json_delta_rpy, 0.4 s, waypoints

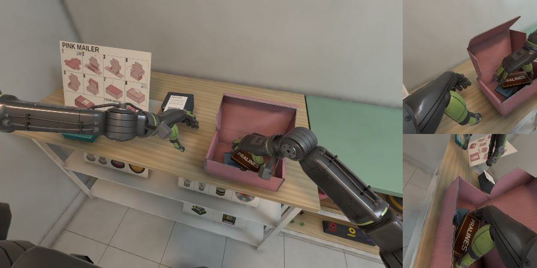R 502 -25 42, 15 -4 -99, 45 89 3, 96, tips 14 -16 121, 21 106 124, 4 105 126, -12 105 122, -28 98 106. L 466 170 143, 18 -36 -92, -95 19 -26, 73, tips 15 -3 124, 21 -91 125, 4 -91 125, -13 -91 121, -28 -92 108. Base. Head 16 47. Camera 100 23 576, 65 19 -73, 27 -96 0

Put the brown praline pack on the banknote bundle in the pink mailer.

{"right": {"position": {"x": -0.6, "y": -0.4, "z": -10.0}, "rotation": {"roll": 0.0, "pitch": -0.1, "yaw": 0.4}, "grip": 0.94, "thumb": {"thumb_x": 1.0, "thumb_y": 50.3, "thumb_z": 2.1}, "index": {"index_x": -0.8, "index_y": -26.4, "index_z": 4.7}, "middle": {"middle_x": 0.5, "middle_y": -17.9, "middle_z": -0.2}, "ring": {"ring_x": 0.0, "ring_y": -6.0, "ring_z": 1.1}, "little": {"little_x": 0.0, "little_y": 0.0, "little_z": 0.4}}, "left": {"position": {"x": 0.2, "y": -0.7, "z": 0.1}, "rotation": {"roll": -0.4, "pitch": -0.6, "yaw": 0.0}, "thumb": {"thumb_x": 0.1, "thumb_y": -0.1, "thumb_z": 0.0}, "index": {"index_x": 0.0, "index_y": 0.2, "index_z": 0.0}, "middle": {"middle_x": 0.0, "middle_y": -0.1, "middle_z": 0.0}, "ring": {"ring_x": 0.0, "ring_y": -0.2, "ring_z": 0.0}, "little": {"little_x": -0.2, "little_y": -0.8, "little_z": 0.0}}, "base": {"forward": -0.2, "left": 0.0, "turn_left": 0.0}, "head": {"pan": -0.8, "tilt": -0.1}}
